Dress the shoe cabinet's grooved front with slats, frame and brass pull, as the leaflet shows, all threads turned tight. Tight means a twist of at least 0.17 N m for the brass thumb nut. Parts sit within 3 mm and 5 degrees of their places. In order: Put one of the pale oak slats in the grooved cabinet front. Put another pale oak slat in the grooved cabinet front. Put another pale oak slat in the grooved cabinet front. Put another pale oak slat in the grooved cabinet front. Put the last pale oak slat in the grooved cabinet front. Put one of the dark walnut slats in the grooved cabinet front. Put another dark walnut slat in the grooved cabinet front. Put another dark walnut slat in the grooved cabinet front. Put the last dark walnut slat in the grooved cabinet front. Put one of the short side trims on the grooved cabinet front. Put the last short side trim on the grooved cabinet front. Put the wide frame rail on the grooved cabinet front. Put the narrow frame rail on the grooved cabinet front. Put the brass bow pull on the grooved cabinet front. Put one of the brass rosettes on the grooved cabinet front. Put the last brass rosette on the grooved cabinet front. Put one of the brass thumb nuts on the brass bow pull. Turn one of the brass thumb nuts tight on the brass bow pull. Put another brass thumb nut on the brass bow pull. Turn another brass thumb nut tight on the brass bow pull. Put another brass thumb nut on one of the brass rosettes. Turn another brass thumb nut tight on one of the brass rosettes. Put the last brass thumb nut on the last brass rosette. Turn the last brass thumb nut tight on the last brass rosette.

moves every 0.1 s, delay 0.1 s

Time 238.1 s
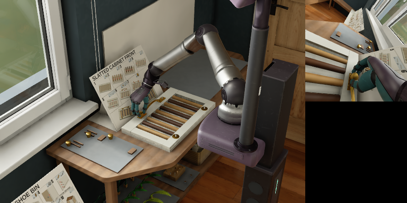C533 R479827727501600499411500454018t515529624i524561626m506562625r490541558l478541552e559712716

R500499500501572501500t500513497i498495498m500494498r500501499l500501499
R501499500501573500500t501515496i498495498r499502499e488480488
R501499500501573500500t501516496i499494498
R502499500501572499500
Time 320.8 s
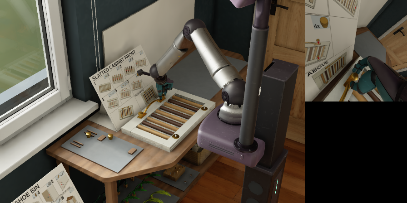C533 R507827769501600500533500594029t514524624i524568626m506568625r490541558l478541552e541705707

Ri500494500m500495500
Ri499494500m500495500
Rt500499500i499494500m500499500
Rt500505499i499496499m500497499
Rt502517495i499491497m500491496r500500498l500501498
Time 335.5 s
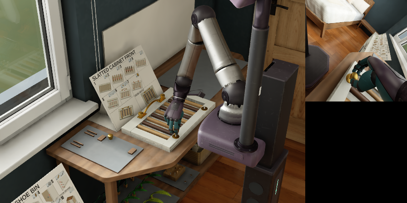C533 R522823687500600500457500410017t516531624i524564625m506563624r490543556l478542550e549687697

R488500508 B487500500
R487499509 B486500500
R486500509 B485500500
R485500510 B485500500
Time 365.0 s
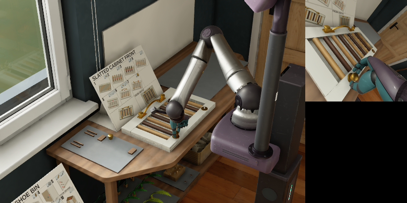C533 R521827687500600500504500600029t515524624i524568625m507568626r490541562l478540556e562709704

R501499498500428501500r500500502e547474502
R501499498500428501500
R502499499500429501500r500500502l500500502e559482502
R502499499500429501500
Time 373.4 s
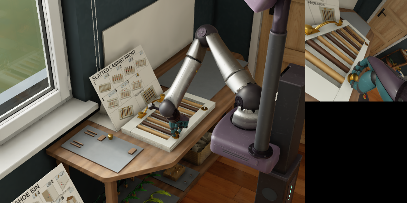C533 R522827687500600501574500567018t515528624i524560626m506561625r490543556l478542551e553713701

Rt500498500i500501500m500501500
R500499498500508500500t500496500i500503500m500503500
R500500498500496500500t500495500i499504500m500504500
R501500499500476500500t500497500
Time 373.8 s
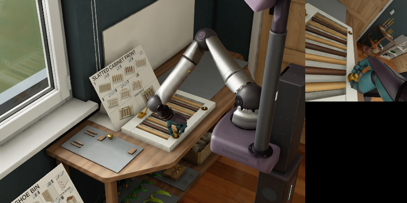C533 R522827687500600500587500550025t515524624i524563626m506565625r490543556l478542551e553715702

R501500499500454500500t500501500i499501500m500502500
R501499499500438500500i500500499e502480493
R501499499500431500500i500505499m500502499r500499502l500499501
R501499500500429500500
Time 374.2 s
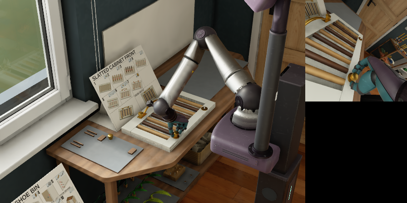C533 R522827687500600500553500585026t515525624i523564626m506567625r490543556l478542551e553709700

R501499499500429500500i500504500m500502500r500498506l501498505e522476499
R501499498500429500500r500499504l501499503
R501499498500429500500l501498504e540479506
R501499499500429501500i500499500r500500502l501499504
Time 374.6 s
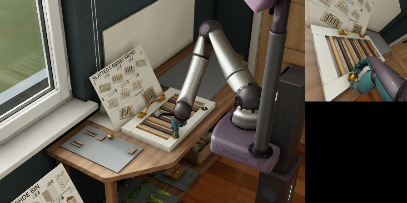C533 R521827687500600500474500596029t515525624i523569625m506569625r490541561l478540555e561701700

R501499499500429501500r500500502
R502499498500429501500r500500502l500501503e563490509
R503499498500428500500t500504500i500495500m500496500r500499504l500500502
R504500499500428500500t500499500
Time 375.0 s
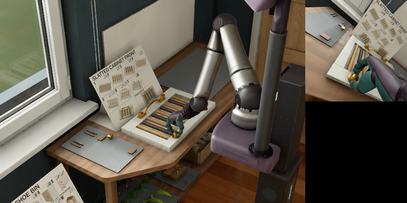C533 R521827686500600500412500547029t515525624i523568625m506569625r490541563l479539559e579697702

R505500502500432500500i500495500m500495500
R505500505500451500500i500495500m500495500
R505499506501472500500i500495500m500495500
Ri500494500m500495500
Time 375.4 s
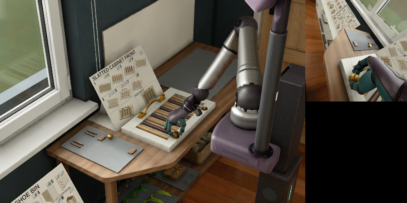C533 R522827686501600500403501478024t515524624i523562626m506563625r490540566l479539560e601706707

R501500501500500501500t500501500i500498499m500498499
R500500500499521501500t500506499i499496498m500497498r500501499l500500499
R500500499499543501500t501510498i499495497m500495497r500500497l501500497e447466487
R500499500499560500500t501510498i499494498
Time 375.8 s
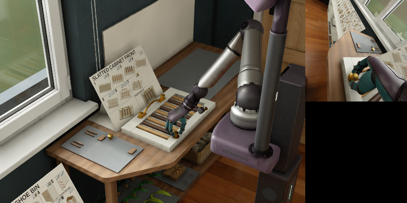C533 R522827686500600500401500483020t515527624i524560625m506563625r490540566l478539559e596703706

R501499502500567499500t501509498m500494498r500500497l501501497e421474481
R502499503501569499500t502510498i500497500r500500497l501501497
R503499503502570499500m500494498r500500497e432501487
R504499502502570498500t503511498m499493498r500500497l500500498
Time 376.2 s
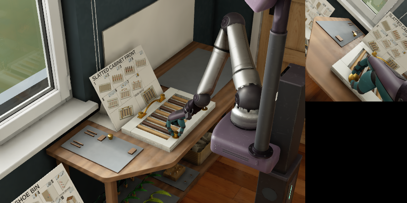C533 R521827686499600498416500554018t514527624i524558625m506562625r490540562l479540555e572697701

R504499501502570498500i499497499r500500497l500500498e446514490
R504499500501569498500e455517492
R504499499501566498500i499496499r500501497l500501498e465519495
R504500498500547498500
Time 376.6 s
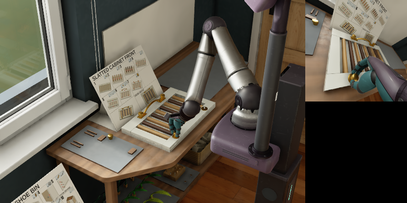C533 R521827687499600500480500598017t515528624i524558625m506562626r490540559l479540553e556702698

R503500498500526499500
R503500498
Rt502508498i498494498r499501499l500501499
hold
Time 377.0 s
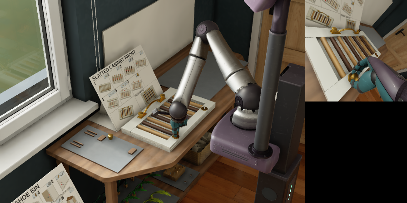C533 R521827687499600500512500599017t515529624i525559626m506563626r490541557l479541552e554704698

hold
R503500498500499499500t501504499i499497499m500496498
Rt501500500i501500500m500499500r501499500l500499501
R502500499500498500500t500498500i500502500m500502500
R502500499499496500500t500495500i500504500m500504500
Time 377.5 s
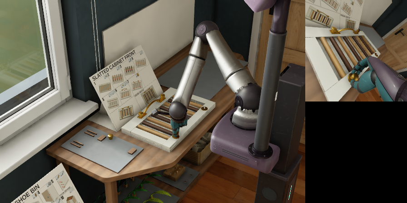C533 R521827687500600501511499599019t515528624i526561626m506564627r490541556l478541551e553704698

R501500499499490500500t500494500i500509499m500506499r500499502l501500502
R501500499500485500500t500497500i500509499r500499504l501499504
R501499500500487500500t501500500i498507499m500502499r499501506l500499503
Ri498501500r500500506l501498503
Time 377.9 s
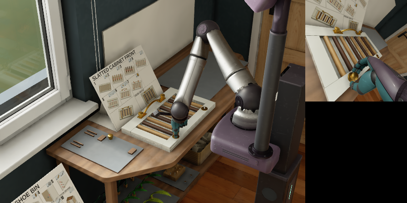C533 R522827686500600500500500600031t515523624i525569625m506570626r491540559l479540554e554703697

Rr500500503l501498503
Rt500504500i500497500m501495500r500500504l501500504
Ri500496500
Rm500495500l500501502
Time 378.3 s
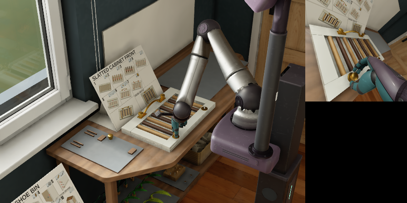C533 R522827687500600500496500600027t515526624i524568625m506567625r490540565l479539558e555702697

Rt500503500i500496500m500495500
Ri500496500m499500500
Rt500503501
Rt500498500i500496500m500501499
Rt500505499i500498500m500495499
Rt501517494i499493497m500490496r500500497l500500498
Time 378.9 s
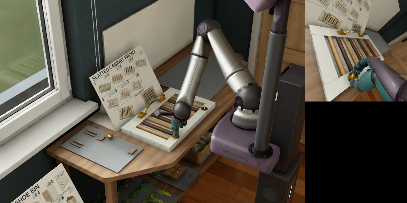C533 R522827687500600500496500600020t515529624i524563626m506564625r490540566l479539559e555702697

R501500499t502526491i498488496m500486495
R501500499500502500500t502520493i498491497m500489496r500500497l501500497
R501500500500512500500t502520494i498491497r500500497l501501497
R501500500500524500500m499489496r500500497e493509502
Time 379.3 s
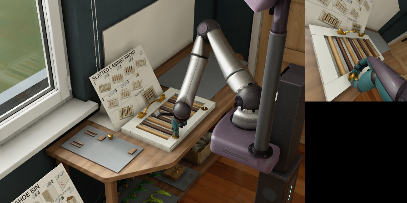C533 R522827687500600500503500600017t515530624i523562625m507563625r490540562l479540556e554703697

R501500500500533500500r500500497l500500498
R501500500500538500500t503520493r500500497l500500498
R502500500500539500500t505523492i499490497m499487495l500500498
R502500500500539500500t507526490i498489496m499485493r500501497l500501498
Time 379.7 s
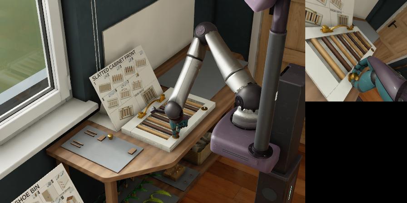C533 R521827687500600500539500592017t512531624i524561624m506564625r490540559l479540554e551706698

R502499499500539500500t508529489i498488496m499484493l500501498e499515506
R502499500500539500500
R502499500500539500500t510528489r499501499l500501499
R502500500500537500500l500501499
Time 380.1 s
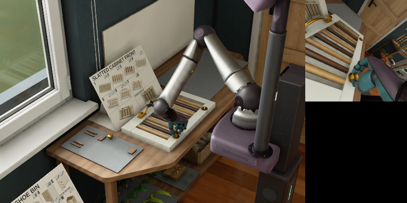C533 R521827687500600500575500566015t510532624i524560625m505563625r490541557l478541552e551711700

R502499499499526500500
R502499499499514500500t512528488m501483492r500501499
hold
R502499499500502500500t514528488r500501499
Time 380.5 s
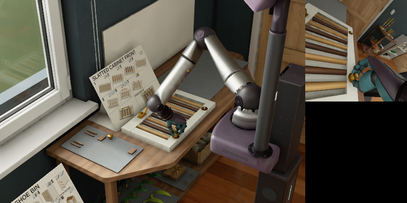C533 R521827687500600500588500548015t509532623i525560625m507564625r490542556l478542551e552713701

R502499499
hold
R502499499500499500500t508515496i498494498m499491497
R502500499500496500500t499500500i500499500m499500500
R501500499500493500500t500498500i500502500m500502500
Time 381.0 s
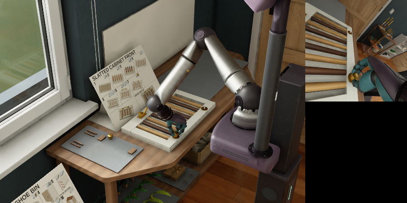C533 R522827687500600500588500548016t510531624i525561625m507564626r490543556l478542551e552713701

R501500500500491500500t499497500i500503500m500505500
R500500500500492500500t501495500i500506500m500506500r500499502l500499501
Rt504495500i499506500m500504500r500497503l501497503
Rt504497500i499504500m500501499r500498506l500499504
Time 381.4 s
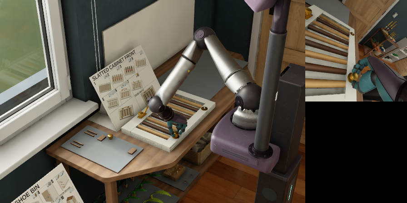C533 R522827687500600500583500556028t511525624i525567625m507569626r490541557l478541552e551712700

Rt503499500r500499504l500499503
R501499500t502500500i499500500m499499500l500501504
Rr500500502l501499504
Rr500500502l501499504
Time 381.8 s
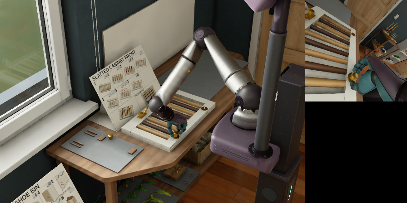C533 R522827687500600500583500556029t514524624i524568625m506569625r490540561l478540556e551712700

R501499500500499500500r500500502
R500499500500495500500r500500502
R500499500500482500500r500500502
R500500500500469500500r500500502
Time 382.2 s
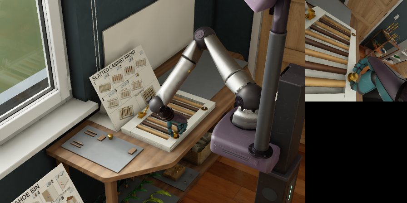C533 R522827687500600500579500561029t515524624i524568625m506568625r490540565l479539559e551711700

R501500499500459501500e502488496
R501500499500458500500
R501499499500469500500
hold
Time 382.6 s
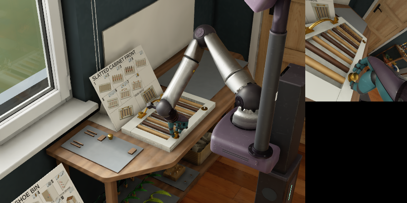C533 R522827687500600500548500588029t515524624i524568625m506568625r490540566l479539559e551707698

hold
Rt500504500i500496500m500495500
hold
Ri500496500m500495500
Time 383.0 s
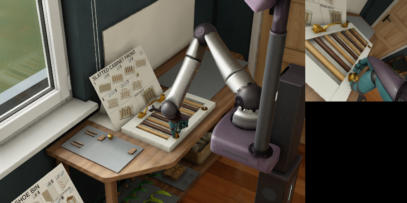C533 R521827687500600500540500592023t515527624i524566625m506565625r490540566l479539559e551707698

Rt500503501i500496501m500495500
Rm501500500
Rt500498500i500495500
R501500499i500495499
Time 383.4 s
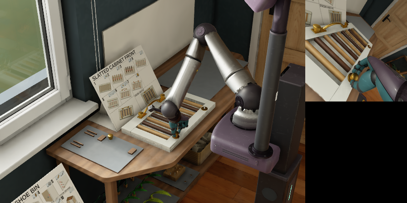C533 R522827687500600500540500591021t515527625i524562626m507565626r490540566l479539559e551707698

Rt501513496i499493497m499492497r500500499l500500499
Rt502523493i498489496m499488495r500500497l500500497
Rt503527491i497487495m499486494l501500497
R501499499500502500500t502522493i498488496m500489496r500500497
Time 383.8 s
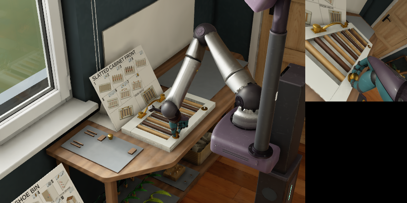C533 R521827687500600500540500591017t515530624i524561625m506563625r490540563l479539557e551707698

R501499500500512500500r500500497l501501497
R501499500500524500500
R501500500500533500500m499488495r500500497
R501500500500537500500r500501497l500500498e501514507
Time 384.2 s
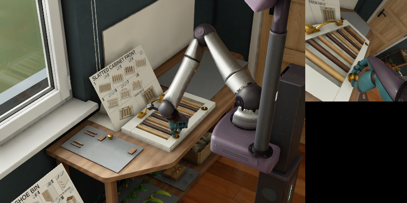C533 R521827687500600500563500578016t511530624i525559625m507563626r490540560l479540554e551709699

R502499499500538500500t507525492i497488496m499486494l500500498
R502499499500536500500t509527490i497487495m499484493r500501498
R502499498500526500500t512530488i497487495m498482492r500501498l500501499
Rl500501499
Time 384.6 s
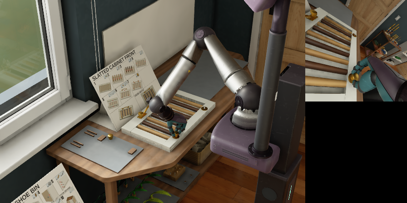C533 R521827687500600501587499550014t507532623i525558625m506564626r490541557l479540552e551713701

R502499498499506500500t515530488m498481491r499501499
Rt516529488r499501499l500501499
hold
hold
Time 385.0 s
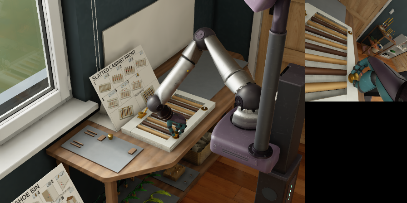C533 R521827687500600500588500548014t508532623i526558625m506563626r490542556l478542551e552713701

R502499498500497500500t509515496i497493498m500490496
R502499498500494500500t499500500i499500500m500499500
R502499498500492500500t500498500i500502500m500502500
R501500499500492500500t500496500i500504500m499504500
R501500499500494500500t502494500i500508499m500507499r500499502l500499501
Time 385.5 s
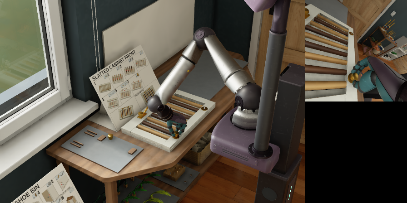C533 R522827687500600500585500553019t507529623i526561626m506565626r490542556l478542551e551712700

Rt505494500i499509499m500505499r501497503l501497503
Rt506497501i498508500m500501500r500499506l500499504
Rt505500501i498503501m500499500r500499504l500499503
Ri499499501r500500503l500500502
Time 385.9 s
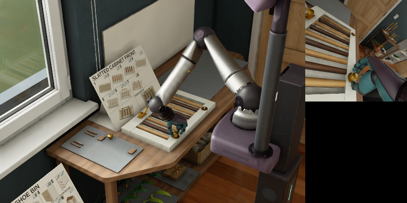C533 R522827687501600500583499556031t512524624i525570625m506570625r490540560l478540554e551712700

Rt502501500r500500502l500500503
Rt501500500i500499500r500500502
R501499500r500500502l500500503
R499493500500499501500r500500502l501500502
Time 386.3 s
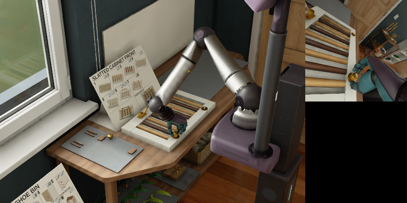C533 R522827687501600500583499556029t515525624i524569626m506569625r490540563l478540557e551712700

R496482500500498501500r500500502
R486476500500493500500t500498500i500502500m500501500r500500502l501500501
R470478502500487500500
R456486502500481500500
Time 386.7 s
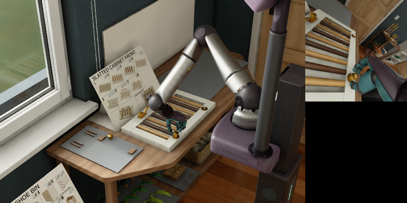C533 R517821687500600500579500562031t514523624i524570626m506570625r490540566l479539559e551708698

R447493502500477500500e477506489
R444497502500476500500
R444499502500475500500
R443499503500475501500
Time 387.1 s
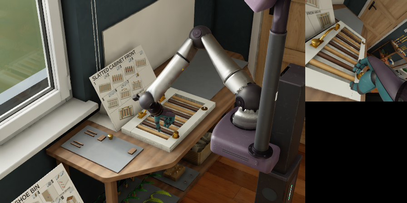C533 R501820688501600500562500578033t514523624i524571626m506570625r490540566l479539559e543710694

R444500502500475501500
R444499503500475501500
R444499503501475501500
R444499503501475501500
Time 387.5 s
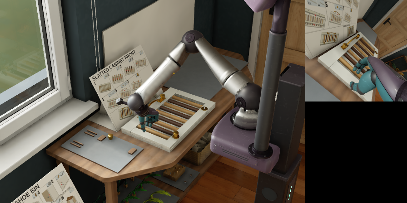C533 R482820689501600500537500593033t514523624i524571626m506570625r490540566l479539559e536713690

R444500503500475501500
R444499503500475501500
R444499503500475501500
R445502503500476501500
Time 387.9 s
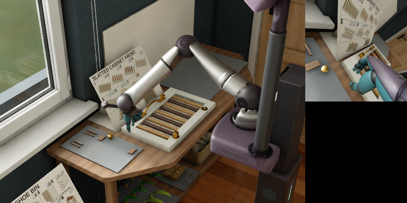C533 R461820690501600500506500600033t514523624i524571626m506570625r490540566l479539559e530717686

R447508503500477501500
R457516502500481501500
R473524502501487501500
R488524501
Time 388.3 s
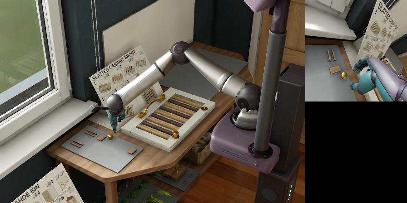C533 R445824691501600500483500599033t514523624i524571626m506570625r490540566l479539559e524724683

hold
R500506500
hold
hold
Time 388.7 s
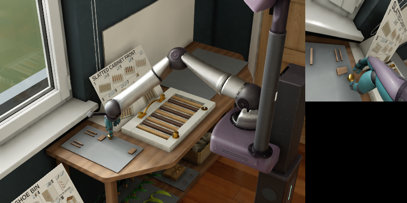C533 R444828691500600500481500598033t514523624i524571626m506570625r490540566l479539559e523727682

hold
R501505501
R501511501499500500500e498512501
R501515501e497516501
R501515500
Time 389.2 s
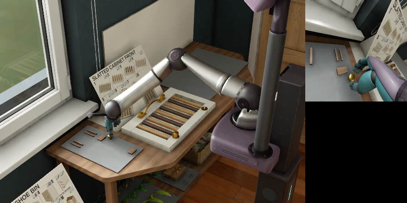C533 R444830691500600500481500598033t514523624i524571626m506570625r490540566l479539559e523729682

R501511500
hold
hold
Rt501506500i500494500m500495500
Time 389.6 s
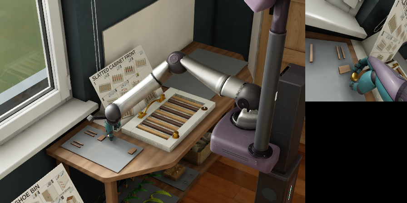C533 R444834691500600499481501598033t514523624i524571626m506570625r490540566l479539559e522731682

hold
Ri500494500m500495500
Rt500504500i500494500m500495500
Rt500504500i500494500m500495500
